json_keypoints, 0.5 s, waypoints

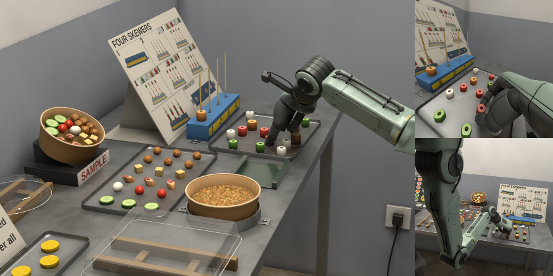R 616 62 27, 33 26 -91, 61 -79 -1, 9, tips 20 35 148, 21 75 150, 8 52 90, -14 48 79. Base. Camera -542 1154 672, 73 -56 -38, -62 -79 -2
{"arm": {"points": [575.9, 31.1, 135.3, 606.9, 73.9, 26.6, 624.5, 51.0, 26.5], "thumb": [19.5, 35.4, 148.4], "index": [21.0, 74.6, 150.4], "middle": [8.3, 52.2, 89.5], "ring": [-13.6, 48.2, 79.3]}, "base": [0.0, 0.0, 0.000]}

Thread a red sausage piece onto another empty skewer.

{"arm": {"points": [589.9, 32.5, 190.1, 623.5, 71.8, 81.4, 635.7, 55.9, 81.2], "thumb": [20.5, 50.0, 144.5], "index": [23.2, 60.6, 145.9], "middle": [8.3, 51.2, 85.5], "ring": [-13.6, 48.2, 75.3]}, "base": [0.3, 0.0, 0.000]}
